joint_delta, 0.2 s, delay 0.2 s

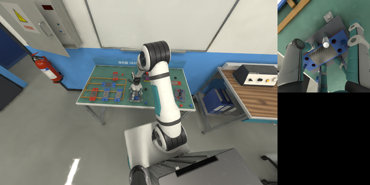R joints -3 38 110 4 30 109, 559 39 35, 2 3 -100, -32 -95 -4, 66, tips 0 -42 145, 100 -33 139, 23 34 145, -23 33 146, -93 -30 143. Torso joints 692. Base. Camera 12 167 828, 56 -16 -82, -27 -96 0

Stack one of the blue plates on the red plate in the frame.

R501431512500555502497t500500500i497501502m500498499r501498499l500500499 B500500500
